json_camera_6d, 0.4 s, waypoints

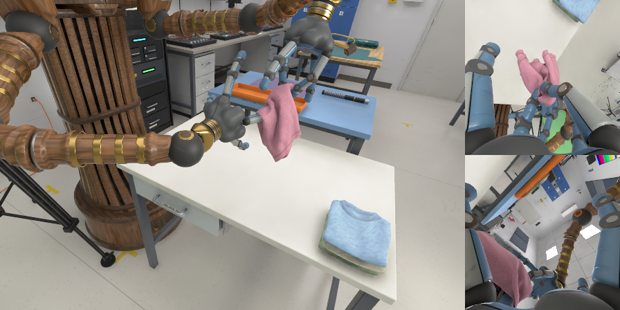R 43 -157 719, 52 -51 69, -7 -83 -56, 195, tips 0 -141 158, 125 0 171, 0 140 161, -110 0 179. L 154 -170 636, -30 90 33, 67 44 -59, 0, tips 0 9 180, 115 0 177, 0 -11 182, -116 0 177. Base. Camera 1231, 6 -82 -57
{"right": {"position": [0.043, -0.157, 0.719], "rotation": [-0.851, -0.241, 0.467, -0.073, -0.827, -0.558], "gripper": 0.195, "thumb": [0.000, -0.141, 0.158], "index": [0.125, 0.000, 0.171], "middle": [0.000, 0.140, 0.161], "ring": [-0.110, 0.000, 0.179]}, "left": {"position": [0.154, -0.170, 0.636], "rotation": [0.676, -0.042, 0.736, 0.673, 0.442, -0.593], "gripper": 0.000, "thumb": [0.000, 0.009, 0.180], "index": [0.115, 0.000, 0.177], "middle": [0.000, -0.011, 0.182], "ring": [-0.116, 0.000, 0.177]}, "base": [0.000, 0.000, 0.000]}

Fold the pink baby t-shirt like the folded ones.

{"right": {"position": [0.032, -0.154, 0.711], "rotation": [-0.849, -0.235, 0.473, -0.087, -0.821, -0.564], "gripper": 0.195, "thumb": [0.000, -0.142, 0.158], "index": [0.125, 0.000, 0.171], "middle": [0.000, 0.140, 0.160], "ring": [-0.110, 0.000, 0.179]}, "left": {"position": [0.155, -0.170, 0.648], "rotation": [0.681, -0.050, 0.730, 0.672, 0.438, -0.597], "gripper": 0.000, "thumb": [0.000, -0.020, 0.159], "index": [0.116, 0.000, 0.177], "middle": [0.000, 0.032, 0.148], "ring": [-0.116, 0.000, 0.177]}, "base": [0.000, 0.000, 0.000]}
